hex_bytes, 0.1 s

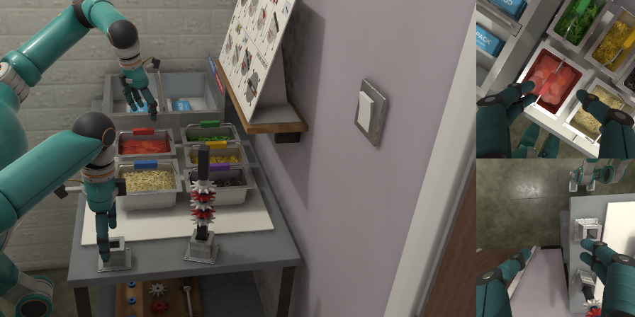R -225 641 751, 0 100 0, -19 0 98, 77, tips 0 -47 146, 12 46 147, -12 46 147. L -230 604 1257, 16 97 18, 66 3 -75, 64, tips 0 41 146, 12 -40 146, -12 -40 147. Base. Camera 1631, 3 51 86, 100 -5 0

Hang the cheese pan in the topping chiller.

80080080080080080064A80080080080080080080080080076B8DA7D57B98328D17DD800800800800800800800800800800800800
